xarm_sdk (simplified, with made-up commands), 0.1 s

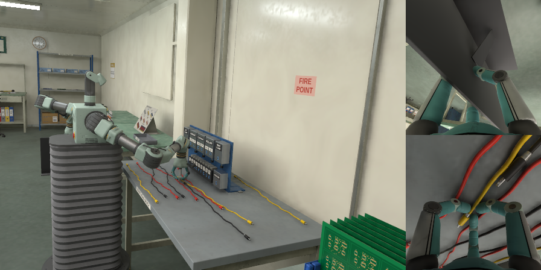R 518 -257 -1, 0 3 -100, -99 -13 0, 14, tips 0 -14 132, 11 7 132, -14 9 133. L -65 678 51, -2 25 -97, 3 -97 -25, 0, tips 0 7 146, 5 -6 146, -4 -6 145. Base. Camera -179 -2113 650, 40 90 -18, 91 -40 6
right.set_servo_cartesian([518.4, -257.1, -0.7, -179.8, 1.8, -82.3])
right.set_gripper_position(82)
right.move_thumb(0.0, -14.4, 132.5)
right.move_index(11.3, 6.8, 132.2)
right.move_middle(-14.4, 8.8, 132.7)
left.set_servo_cartesian([-64.6, 677.9, 50.8, -165.3, 0.4, 2.1])
left.set_gripper_position(0)
left.move_thumb(0.0, 6.7, 146.5)
left.move_index(4.6, -6.1, 146.3)
left.move_middle(-4.3, -6.3, 145.2)
base.move(0.0, 0.0, 0.0)

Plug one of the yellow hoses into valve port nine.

right.set_servo_cartesian([517.4, -258.6, -5.9, -180.2, 1.6, -82.3])
right.set_gripper_position(55)
right.move_thumb(0.0, -10.4, 132.5)
right.move_index(7.3, 3.8, 132.2)
right.move_middle(-15.5, 8.6, 132.6)
left.set_servo_cartesian([-64.1, 677.1, 54.6, -165.1, 0.4, 2.1])
left.set_gripper_position(343)
left.move_thumb(0.0, -30.7, 114.1)
left.move_index(-35.4, 20.8, 97.1)
left.move_middle(33.6, 19.7, 99.0)
base.move(0.1, 0.0, 0.0)
